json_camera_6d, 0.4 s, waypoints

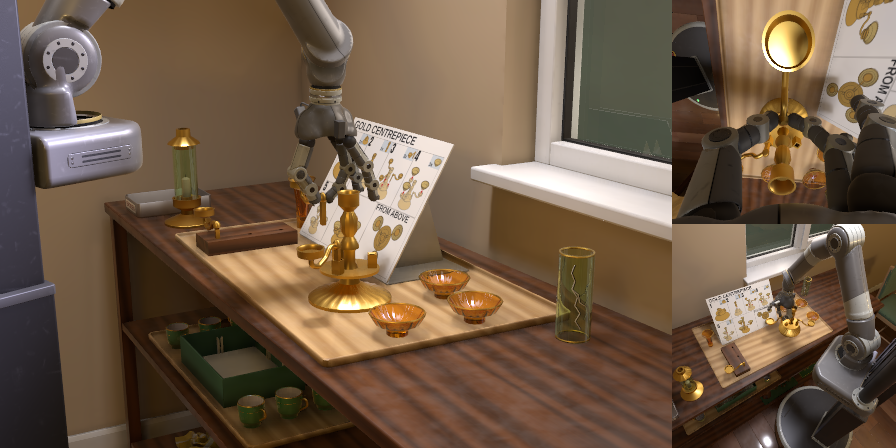R -25 -59 1798, -3 95 31, 87 -13 47, 9, tips 0 -18 174, 30 95 176, 0 14 176, -30 94 176. Base. Camera 1374, -1 -97 -26
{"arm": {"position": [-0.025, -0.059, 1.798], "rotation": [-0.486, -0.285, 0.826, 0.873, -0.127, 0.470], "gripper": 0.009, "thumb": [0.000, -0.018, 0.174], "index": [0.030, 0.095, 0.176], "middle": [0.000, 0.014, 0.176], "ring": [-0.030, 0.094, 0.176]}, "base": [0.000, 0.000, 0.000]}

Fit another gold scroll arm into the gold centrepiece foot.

{"arm": {"position": [0.003, -0.030, 1.761], "rotation": [-0.493, -0.288, 0.821, 0.869, -0.122, 0.480], "gripper": 0.000, "thumb": [0.000, 0.004, 0.164], "index": [0.030, 0.095, 0.176], "middle": [0.000, -0.020, 0.157], "ring": [-0.030, 0.095, 0.176]}, "base": [0.000, 0.000, 0.000]}
